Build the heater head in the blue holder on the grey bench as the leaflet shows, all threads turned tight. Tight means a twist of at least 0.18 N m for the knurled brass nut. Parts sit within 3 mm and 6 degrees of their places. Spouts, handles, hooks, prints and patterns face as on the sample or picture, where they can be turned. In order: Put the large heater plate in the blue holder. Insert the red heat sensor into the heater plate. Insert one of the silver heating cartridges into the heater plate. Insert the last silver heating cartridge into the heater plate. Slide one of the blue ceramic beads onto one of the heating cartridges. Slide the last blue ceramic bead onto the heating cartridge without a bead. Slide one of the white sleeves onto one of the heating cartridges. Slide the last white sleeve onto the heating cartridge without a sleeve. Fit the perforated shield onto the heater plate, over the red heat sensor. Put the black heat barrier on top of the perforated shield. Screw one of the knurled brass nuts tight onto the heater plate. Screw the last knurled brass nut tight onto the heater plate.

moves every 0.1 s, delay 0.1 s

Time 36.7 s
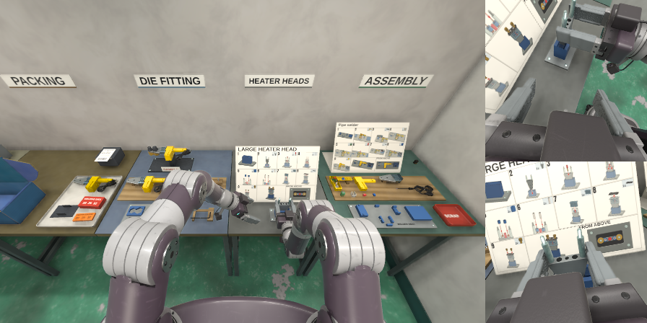C543 R549696386502515599600501498060e547619319 L513693373568572514521500402094e465595325

R500499498499499500525 L499493487500504500500
R500497493 L499488478501508500500
R499494487500500500505 L499483468500512500500e497484487
R499491483 L499479460500515500500
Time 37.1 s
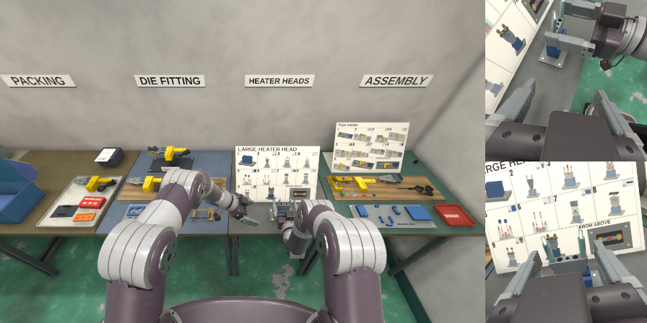C544 R549695384501516599600501499090e548617319 L513690366569572509512501401094e465590321

R500490482499500500500 L498477455500517500500
R500494488494500500500 L498476454499517500500
R500499496490500500500 L498476454499518500500
R500501501486500500500 L498477453499518500500
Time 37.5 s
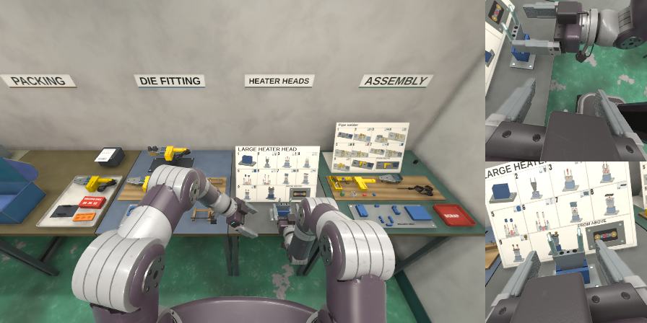C543 R549692378501522598600501498090e548610318 L512680347569572492488501401094e464579313

R500501503483500499500 L497477455499518500500
R500498502482500499500 L497478459500517499500
R500495500481500499500 L497481463500514499500
R501493498481500499500 L498487473499510500500
